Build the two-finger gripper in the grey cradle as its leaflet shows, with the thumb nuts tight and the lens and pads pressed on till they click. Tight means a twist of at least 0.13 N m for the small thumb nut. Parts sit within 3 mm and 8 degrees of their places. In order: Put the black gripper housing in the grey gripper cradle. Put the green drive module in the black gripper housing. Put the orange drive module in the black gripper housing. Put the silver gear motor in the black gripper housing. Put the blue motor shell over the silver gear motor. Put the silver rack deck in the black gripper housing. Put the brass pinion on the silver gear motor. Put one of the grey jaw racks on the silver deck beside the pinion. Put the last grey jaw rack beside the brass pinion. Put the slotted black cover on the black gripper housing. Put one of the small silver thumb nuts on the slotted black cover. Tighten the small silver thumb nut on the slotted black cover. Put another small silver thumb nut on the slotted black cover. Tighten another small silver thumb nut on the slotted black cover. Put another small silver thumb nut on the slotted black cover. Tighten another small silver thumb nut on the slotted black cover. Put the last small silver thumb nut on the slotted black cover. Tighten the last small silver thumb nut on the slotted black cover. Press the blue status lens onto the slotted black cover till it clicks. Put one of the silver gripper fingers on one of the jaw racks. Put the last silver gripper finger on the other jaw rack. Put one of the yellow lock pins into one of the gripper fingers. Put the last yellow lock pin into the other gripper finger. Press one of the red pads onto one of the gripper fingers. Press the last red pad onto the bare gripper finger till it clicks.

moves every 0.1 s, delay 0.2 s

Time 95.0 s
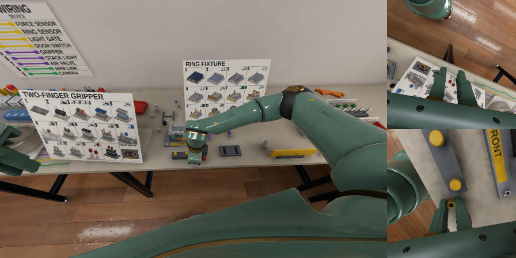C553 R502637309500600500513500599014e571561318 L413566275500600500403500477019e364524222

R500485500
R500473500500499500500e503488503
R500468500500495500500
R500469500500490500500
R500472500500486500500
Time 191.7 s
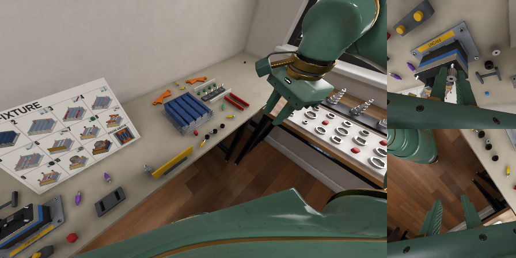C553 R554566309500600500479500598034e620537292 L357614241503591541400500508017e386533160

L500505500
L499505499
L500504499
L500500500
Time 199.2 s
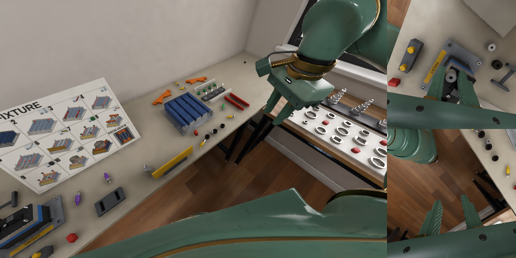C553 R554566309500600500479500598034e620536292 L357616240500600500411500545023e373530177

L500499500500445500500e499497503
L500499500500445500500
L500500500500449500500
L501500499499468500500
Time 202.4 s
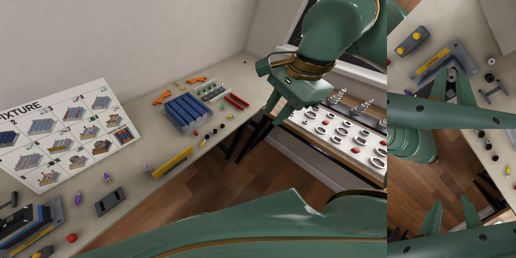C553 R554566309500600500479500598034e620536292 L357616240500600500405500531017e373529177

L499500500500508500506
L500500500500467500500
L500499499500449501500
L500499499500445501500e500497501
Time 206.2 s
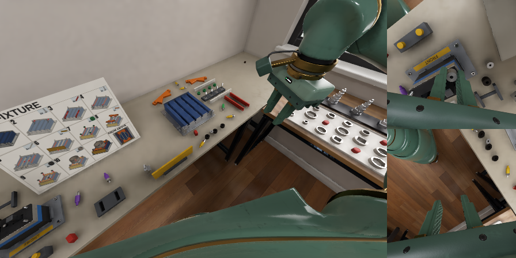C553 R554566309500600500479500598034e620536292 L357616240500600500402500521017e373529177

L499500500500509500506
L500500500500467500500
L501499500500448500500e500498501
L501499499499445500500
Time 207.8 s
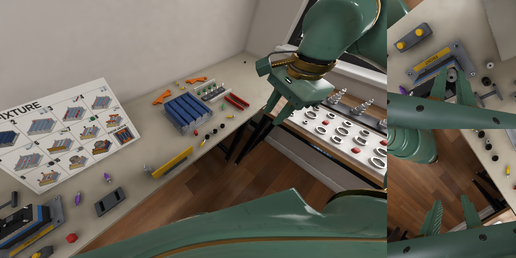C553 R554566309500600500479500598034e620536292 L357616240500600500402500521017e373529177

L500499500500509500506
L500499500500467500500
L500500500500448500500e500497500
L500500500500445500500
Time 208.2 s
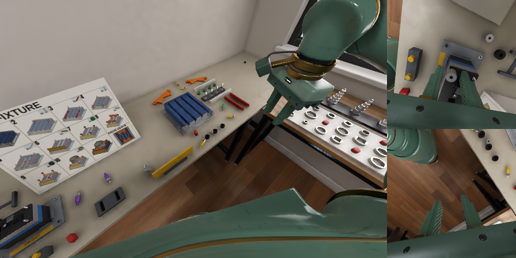C553 R554566309500600500479500598034e620536292 L357616240500600500427500568031e373530177

L500500499500445501500
L500500499499445501500e499497503
L500500500499445500500
L500499501500453500490
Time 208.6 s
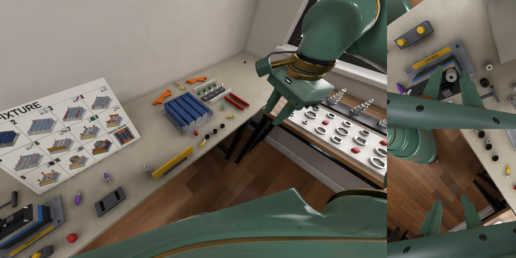C553 R554566309500600500479500598034e620536292 L357616240500600500400500494024e373528177

L500500500500492500500e500501499
L500500500501533500500
L500499500501552499500
L500499499500555499495e501505498
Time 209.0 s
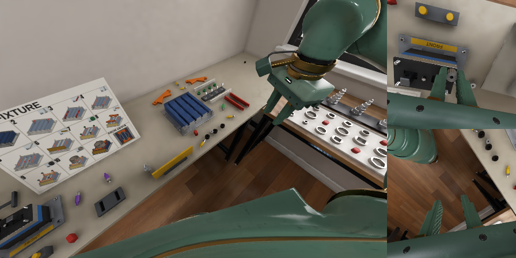C553 R554566309500600500479500598034e620536292 L357616240500600499417500444017e373528178

L500499500500555500500
L500499500501555500500
L500499500501555500500e501504497
L499499500500547500514
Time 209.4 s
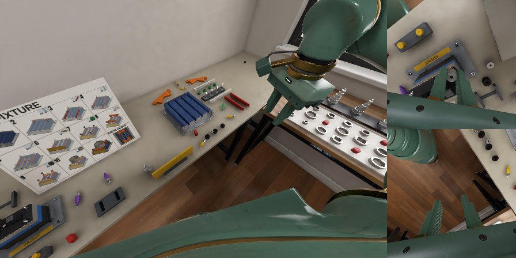C553 R554566309500600500479500598034e620536292 L357616240500600499402501521017e373529177

L499499500500508500506
L499500500500467500500e500499500
L501500499500449500500
L501499499500445501500
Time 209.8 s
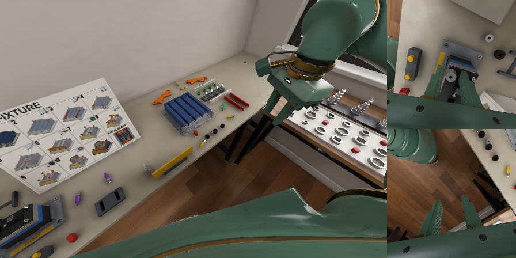C553 R554566309500600500479500598034e620537292 L357616240500600500427500568023e373530177

L500500500499445501500e499497502
L500500500499445500500
L500500500500445500500
L500500500500449500500e500497501
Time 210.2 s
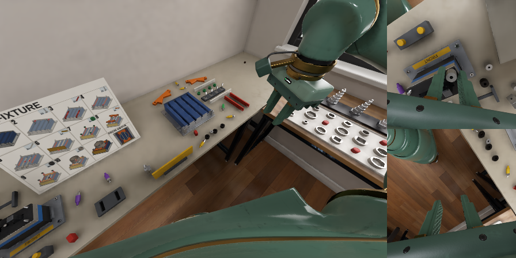C553 R554566309500600500479500598034e620537292 L357616240500600500400500494023e373529177

L500499500500468500500
hold
hold
hold
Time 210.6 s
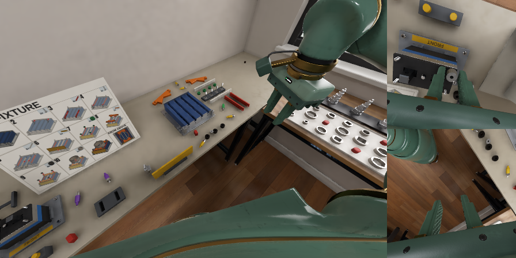C553 R554566309500600500479500598034e620536292 L357616240500600500427500432023e373527178

L501500500500523500489
L501500500500546500500
L500500500500555500500e501505496
L500500499501555499500
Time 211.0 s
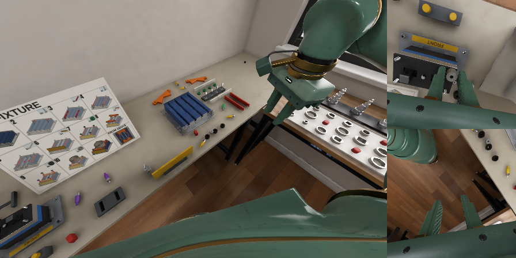C553 R554566309500600500479500598034e620536292 L357616240500600500419500442017e373527178

L500500499501555499500
L500500499500555500500e501505497
L500500499500555500500
L499500500500547500515
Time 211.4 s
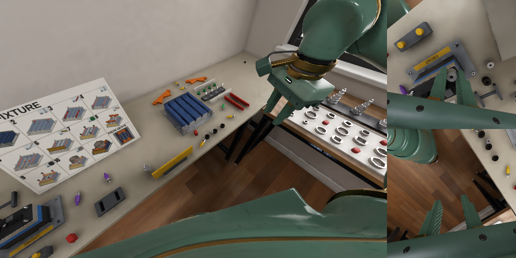C553 R554566309500600500479500598034e620536292 L357616240500600500402500521017e373529177

L499500500500509500506
L500500500500467500500e500499500
L500499500500448500500
L500499499500445501500
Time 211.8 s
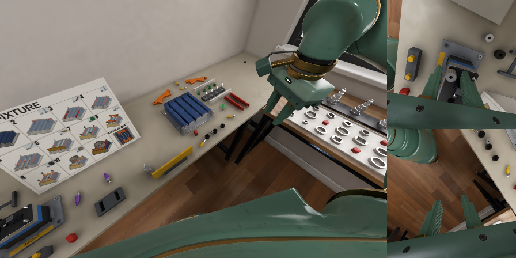C553 R554566309500600500479500598034e620536292 L357616240500600500427500568031e373530177

L501500499499445500500e499497503
L501500500499445500500
L500500500500445500500e500498500
L500499500500453500489
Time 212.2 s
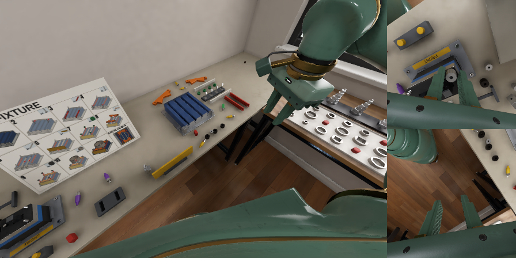C553 R554566309500600500479500598034e620536292 L357616240500600500400500494023e373528177

L500499500500491500500
L500500500500533500500
L500500500500552500500e501505497
L500500500501555500500
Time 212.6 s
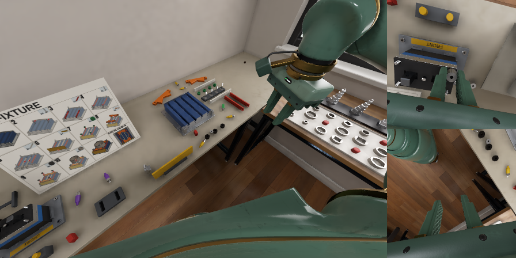C553 R554566309500600500479500598034e620536292 L357616240500600500417500444017e373527178

L500500500501555499500
L500500500500555500500e500505499
L500500500500555500500
L500500500500547500514
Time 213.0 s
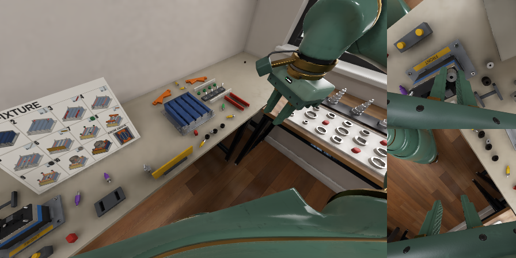C553 R554566309500600500479500598034e620536292 L357616240500600500402500521017e373529177

L500500500500508500506
L500500500500467500500e500500500
L500499500500449500500
L500499500500445500500
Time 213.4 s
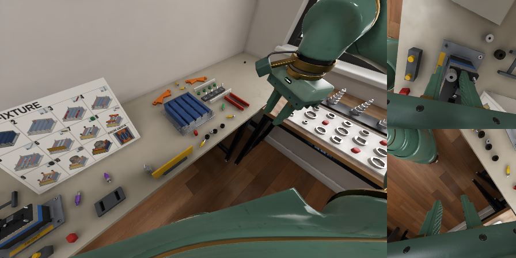C553 R554566309500600500479500598034e620536292 L357616240500600500427500568023e373530177

L500500499500445500500e500497501
L500500500500445500500
L500500500499445500500
L500500500499453500489e499498502
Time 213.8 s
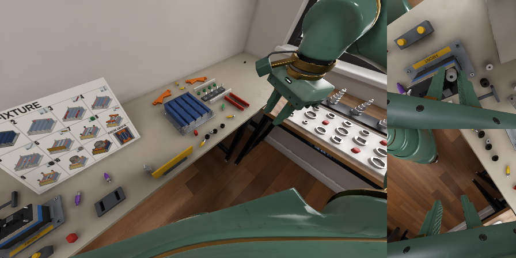C553 R554566309500600500479500598034e620536292 L357616240500600500400500494023e373528177

L500499500500491500500
L500499499501533500500
L500499499501552500500e501504498
L500499499500555500500
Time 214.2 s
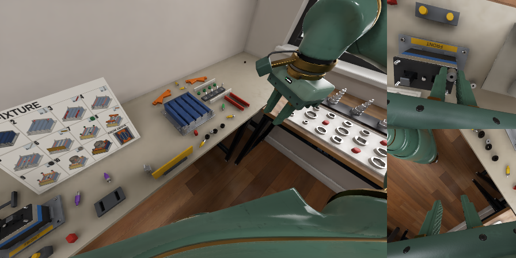C553 R554566309500600500479500598034e620536292 L357616240500600500417500444017e373527178

L500499499500555500500
L500499499500555500500e501505497
L500499499500555500500
L499499499500548500515
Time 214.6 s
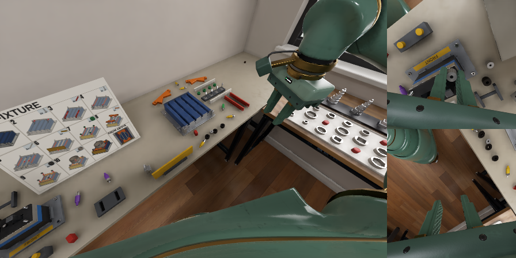C553 R554566309500600500479500598034e620536292 L357616240500600500402500521017e373528177

L499499499500509500506e500502500
L500499500500467500500
L500500500500448500500
L501500500500445500500e500498501
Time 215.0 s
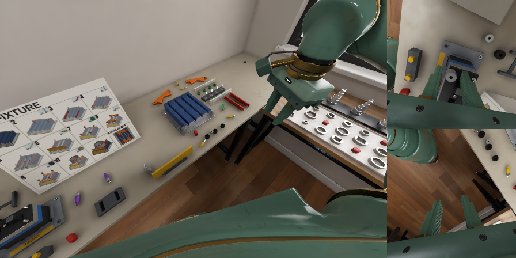C553 R554566309500600500479500598034e620536292 L357616240500600499427500568023e373530176

L501500500500445500500
L500499500500445501500
L500499500499445500500e499496502
L500500500499449500500
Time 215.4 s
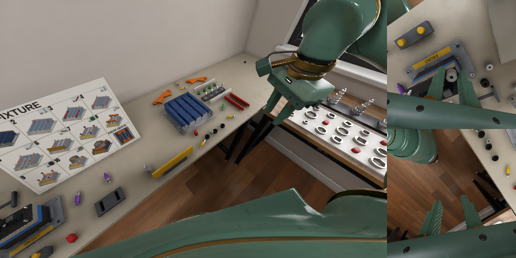C553 R554566309500600500479500598034e620536292 L357616240500600500400500495023e373529177

L500500500500468500500
L500500500500489500500
hold
L500500500500500500500
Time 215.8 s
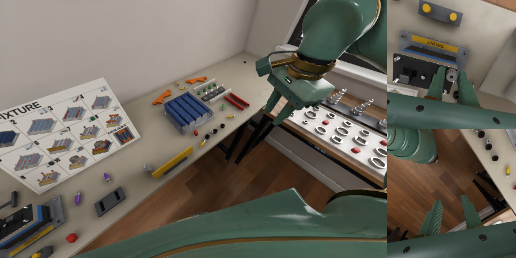C553 R554566309500600500479500598034e620536292 L357616240500600500427500432023e373527178

hold
L500499500500504500490
L500499499501523500500
L501500500501544500500e501505497
L500500499500553500500
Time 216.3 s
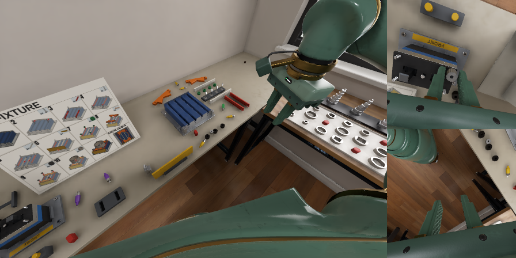C553 R554566309500600500479500598034e620536292 L357616240500600499426500433017e373527178

L500500499500555500495
L500499499500555500500e501505498
L500499499500555500500
L500499499500555499500
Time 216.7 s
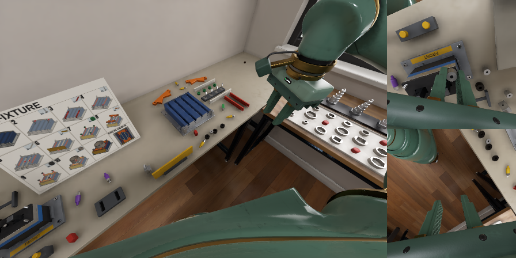C553 R554566309500600500479500598034e620537292 L357616240500600500400500500017e373528177

L499499499500548500514e501504497
L499499499500509500506
L500500500500467500500
L500500500500448500500e499497503
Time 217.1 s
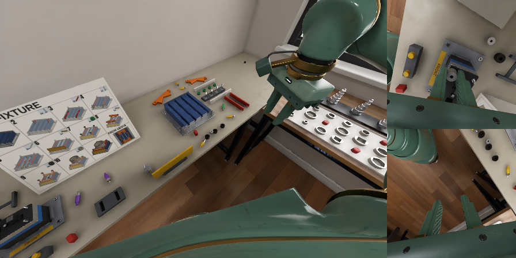C553 R554566309500600500479500598034e620536292 L357616240500600500430500572025e373530176

L500499500500445500500
L500500500499445500500e499497502
L501500500499445500500
L500500500500445501500e500497501
